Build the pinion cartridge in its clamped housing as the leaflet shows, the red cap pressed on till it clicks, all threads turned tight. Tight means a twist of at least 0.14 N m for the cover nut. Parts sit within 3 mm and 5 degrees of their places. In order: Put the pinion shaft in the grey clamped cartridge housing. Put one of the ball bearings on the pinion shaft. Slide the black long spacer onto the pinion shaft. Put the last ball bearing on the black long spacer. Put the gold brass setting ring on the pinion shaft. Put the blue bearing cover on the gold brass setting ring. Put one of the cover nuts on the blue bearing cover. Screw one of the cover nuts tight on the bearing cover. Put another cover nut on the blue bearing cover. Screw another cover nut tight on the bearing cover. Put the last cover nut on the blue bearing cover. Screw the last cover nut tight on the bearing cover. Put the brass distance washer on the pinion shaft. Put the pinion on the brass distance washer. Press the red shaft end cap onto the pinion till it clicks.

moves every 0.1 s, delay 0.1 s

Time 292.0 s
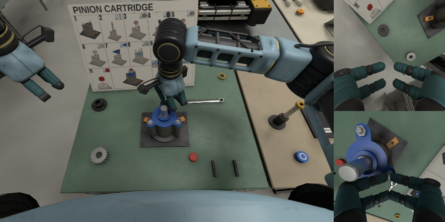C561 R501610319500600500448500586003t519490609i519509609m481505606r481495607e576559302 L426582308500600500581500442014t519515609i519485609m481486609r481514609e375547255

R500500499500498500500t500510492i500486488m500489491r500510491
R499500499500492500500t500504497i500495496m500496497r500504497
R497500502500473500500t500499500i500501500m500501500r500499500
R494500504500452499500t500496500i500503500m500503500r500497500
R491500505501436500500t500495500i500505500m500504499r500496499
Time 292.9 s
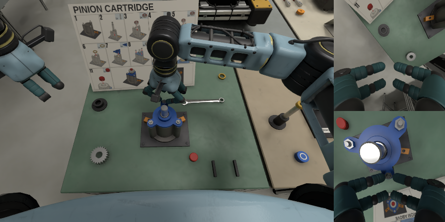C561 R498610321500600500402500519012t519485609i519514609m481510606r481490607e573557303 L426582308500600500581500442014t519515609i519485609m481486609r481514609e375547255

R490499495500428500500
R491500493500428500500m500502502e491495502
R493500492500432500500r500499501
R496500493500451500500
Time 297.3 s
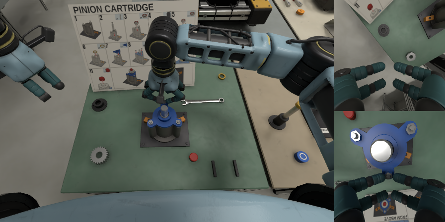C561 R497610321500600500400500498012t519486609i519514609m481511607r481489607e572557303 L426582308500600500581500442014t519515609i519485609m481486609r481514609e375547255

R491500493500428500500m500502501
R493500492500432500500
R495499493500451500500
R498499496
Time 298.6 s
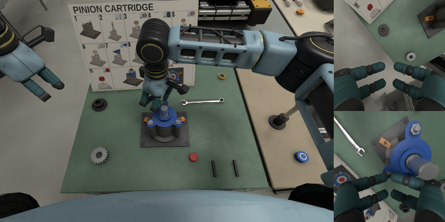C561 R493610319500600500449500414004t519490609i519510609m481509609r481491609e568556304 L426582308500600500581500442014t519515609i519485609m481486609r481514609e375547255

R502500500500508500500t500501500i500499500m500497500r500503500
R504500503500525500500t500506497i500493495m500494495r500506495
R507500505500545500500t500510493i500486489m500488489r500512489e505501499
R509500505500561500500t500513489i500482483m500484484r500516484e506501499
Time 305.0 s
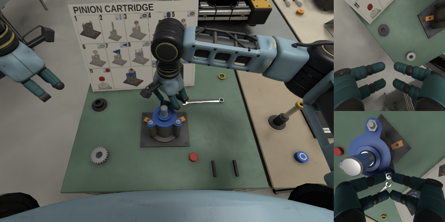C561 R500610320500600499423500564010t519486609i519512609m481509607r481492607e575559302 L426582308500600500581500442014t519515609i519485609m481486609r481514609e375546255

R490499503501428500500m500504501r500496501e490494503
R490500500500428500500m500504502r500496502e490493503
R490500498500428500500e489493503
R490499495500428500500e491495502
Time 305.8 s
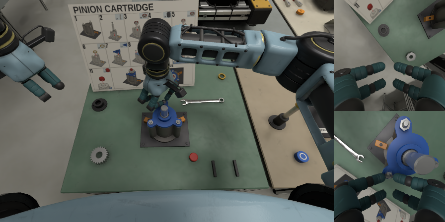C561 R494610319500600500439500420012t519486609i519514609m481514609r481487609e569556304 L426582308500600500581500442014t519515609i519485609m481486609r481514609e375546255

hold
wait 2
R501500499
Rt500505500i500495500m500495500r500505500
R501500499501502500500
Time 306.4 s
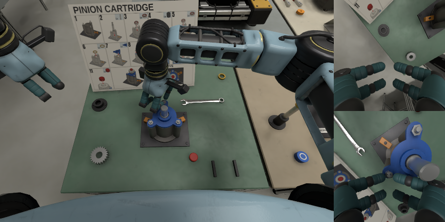C561 R493610319500600500452500413012t519486609i519514609m481514609r481487609e568555304 L426582308500600500581500442014t519515609i519485609m481486609r481514609e375546255

R501500499501504500500t500505500
R501499500500505500500t500505500i500495500m500495500r500505500
R501500499500505500500t500499500i500495500m500495500r500505500
R501500499500505500500t500501499i500500499m500497500r500502500
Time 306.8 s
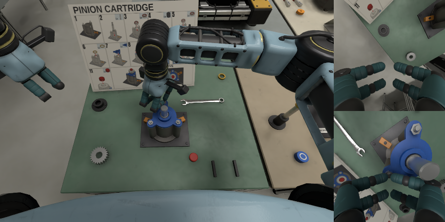C561 R493610319500600500449500414003t519490609i519510609m481509609r481492609e568555304 L426582308500600500581500442014t519515609i519485609m481486609r481514609e375546254

R503501501500516500500t500505495i500493494m500495495r500505495
R506501504500536501500t500511492i500488489m500489489r500511489
R508500505500555501500t500513489i500483484m500485484r500515484
R510500504500565500500m500486486r500514486e506502499
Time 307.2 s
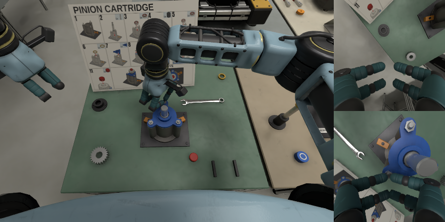C561 R494610320500600500435500424003t519490609i519509609m481506607r481494607e569556304 L426582308500600500581500442014t519515609i519485609m481486609r481514609e375546254

R511500502500569500500m500486488r500513488
R512500500500570500500
R512500498501570500500
R512500495501570500500
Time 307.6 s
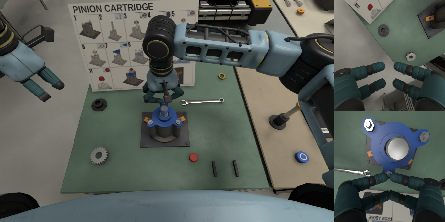C561 R496610321500600500402500480003t519490609i519509609m481505606r481495606e571556303 L426582308500600500581500442014t519515609i519485609m481486609r481514609e375546254

R511500493500570500500e510505497
R510500491500571500500e510504497
R507500491500559500500
R504500493500537500500
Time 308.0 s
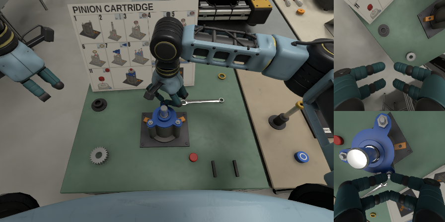C561 R500610320500600500424500565003t519490609i519509609m481505606r481495606e575558302 L426582308500600500581500442014t519515609i519485609m481486609r481514609e375546254

hold
hold
hold
hold
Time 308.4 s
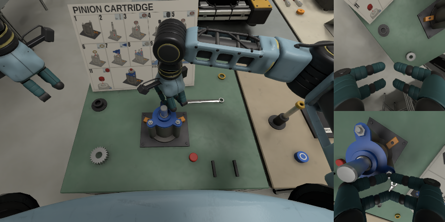C561 R501610319500600500449500586003t519490609i519509609m481505606r481495606e576559302 L426582308500600500581500442014t519515609i519485609m481486609r481514609e375546254

R499500498500497500500t500510493i500486489m500490492r500510492
R499500499500491500500t500504498i500495497m500496498r500504498
R496500501500472500500t500499500i500501500m500501500r500499500
R494500503500452500500t500496500i500503500m500503500r500497500
R491500504501436500500t500495500i500504500m500504499r500496499
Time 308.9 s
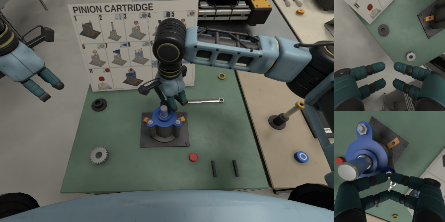C561 R501610319500600500441500581003t519490609i519509609m481506607r481494607e576559302 L426582308500600500581500442014t519515609i519485609m481486609r481514609e375546254

R490500504501430500500t500497500i500504500e490494503
R490499503501428500500m500504500r500496500e490493503
R490499500500428500500m500504501r500496501e489493503
R490499498500428500500m500504502r500496502e488495503
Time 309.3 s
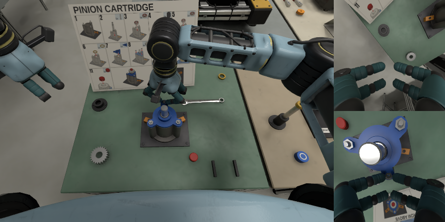C561 R498610321500600500404500529011t519486609i519513609m481509607r481491606e573558303 L426582308500600500581500442014t519515609i519485609m481486609r481514609e375546255

R490499496500428500500e491496502
R491500493500428500500e491496502
R493500492500432500500r500499501
R496500493500451500500
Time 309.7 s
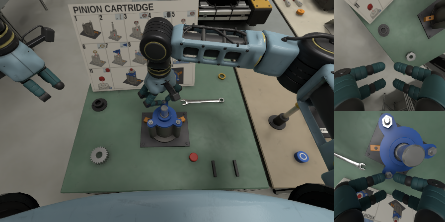C561 R494610320500600500419500441012t519486609i519514609m481513608r481487608e569556304 L426582308500600500581500442014t519515609i519485609m481486609r481514609e375546255

R498499496
R500499498
hold
hold
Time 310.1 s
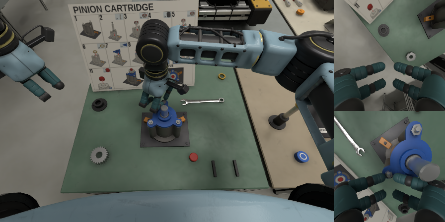C561 R493610319500600500451500413012t519486609i519514609m481514609r481486609e568555304 L426582308500600500581500442014t519515609i519485609m481486609r481514609e375546255

R501499499501500500500
hold
hold
R501500499500501500500t500505500i500495500m500496500r500505500
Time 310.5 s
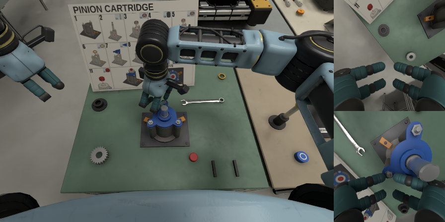C561 R493610319500600500452500412012t519486609i519514609m481514609r481486609e568555304 L426582308500600500581500442014t519515609i519485609m481486609r481514609e375546255

R501500500500503500500
R501500500500504500500t500505500i500495500m500495500
R502500500500505500500t500501500i500495500m500495500r500505500
R501500499500505500500t500499500i500499500r500505500
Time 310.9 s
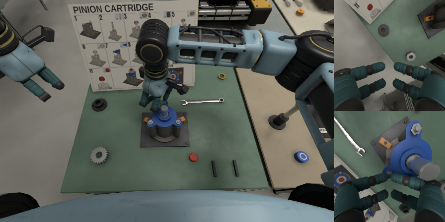C561 R493610319500600500449500414004t519490609i519510609m481509609r481491609e568555304 L426582308500600500581500442014t519515609i519485609m481486609r481514609e375546255

R502500500500509500500m500495501
R504500502500526501500t500506496i500493495m500495496r500505496
R507500504500546501500t500510492i500487489m500489489r500511489
R509500505500561501500t500514489i500482484m500485484r500515484e506501499
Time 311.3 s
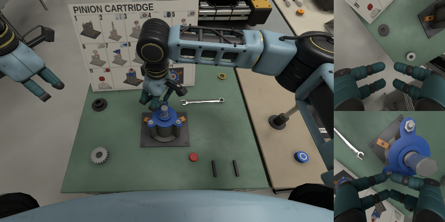C561 R494610320500600500435500424004t519489609i519509609m481506609r481494609e568556304 L426582308500600500581500442014t519515609i519485609m481486609r481514609e375546255

R511500504500568500500i500482483
R512500502500570500500m500486487r500514487
R512500500500570500500m500487488
R512500497501570500500
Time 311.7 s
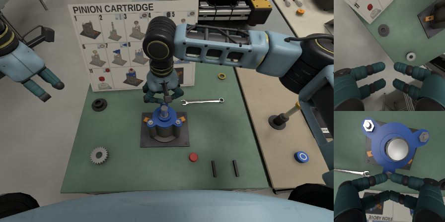C561 R497610321500600500400500490003t519490609i519509609m481505607r481495607e571556303 L426582308500600500581500442014t519515609i519485609m481486609r481514609e375546254

R511500495501570500500
R510500492500570500500e510505497
R509500491500567500500e507502498
R506500492500548500500e507502498
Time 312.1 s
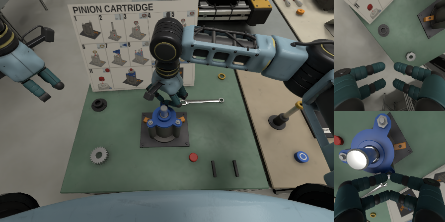C561 R500610320500600500424500565003t519490609i519509609m481505607r481495607e574559302 L426582308500600500581500442014t519515609i519485609m481486609r481514609e375546254

R503500495500526500500
hold
R500500498500502500500
R500500498
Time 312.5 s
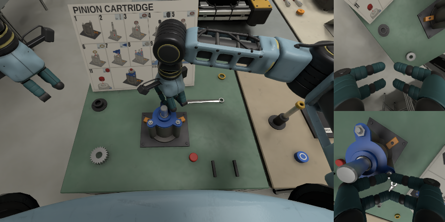C561 R501610319500600500448500586003t519490609i519509609m481505607r481495607e576559302 L426582308500600500581500442014t519515609i519485609m481486609r481514609e375546254

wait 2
R500500498500497500500t500507495i500490492m500493494r500507494
R499500499500491500500t500499500i500499500m500499500r500499500
R497500501500472500500t500498500i500502500m500502500r500498500
R494500503500452500500t500495500i500505500m500504500r500496500
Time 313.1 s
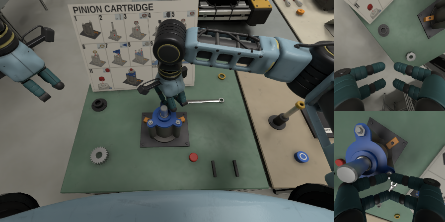C561 R501610319500600500447500585003t519490609i519509609m481505607r481494607e576559302 L426582308500600500581500442014t519515609i519485609m481486609r481514609e375546254

R492500505500436500500
R491500505501430500500t500498500
R490499503501428500500m500504501r500496501e490494503
R490499500501428500500m500504501e490493503
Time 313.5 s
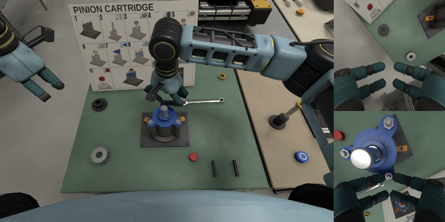C561 R499610321500600500408500538012t519485609i519513609m481509607r481491607e573558303 L426582308500600500581500442014t519515609i519485609m481486609r481514609e375546255

R490499497500428500500m500504502r500496502e489493503
R490499495500428500500e491495502
R491500493500428500500m500502501e491496502
R492500493500432500500e491495502
